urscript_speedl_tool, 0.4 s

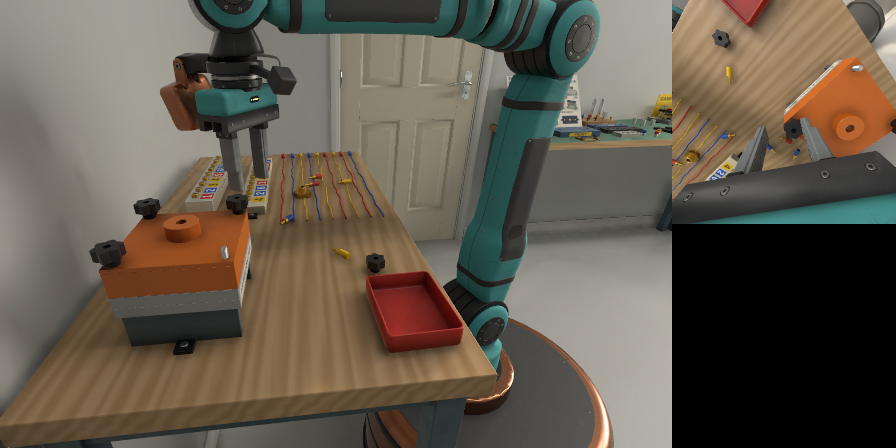R -126 172 499, 1 100 0, -44 0 -90, 46. Camera 349, 0 45 89, 100 1 0

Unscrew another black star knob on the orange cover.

speedl(in_tool([-0.018, 0.016, 0.058, -0.01, 0.01, 0.72]), a=5)
rq_move(148)
